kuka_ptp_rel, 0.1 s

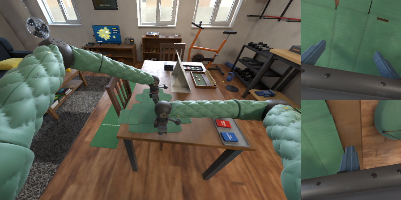R joints 71 40 -91 129 -111 89 -1, 534 -67 36, 0 0 -100, -100 0 0, 0. L joints 100 17 -123 91 105 -51 -24, 802 -57 42, 0 -17 -98, -100 0 0, 110. Torso joints 620. Base. Head 0 40. Camera 149 -2 638, 76 0 -65, 0 -100 0

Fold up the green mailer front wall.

R: PTP_REL {A1 0.01, A2 -0.02, A3 0.01, A4 -0.08, A5 0.02, A6 -0.01, A7 -0.05}
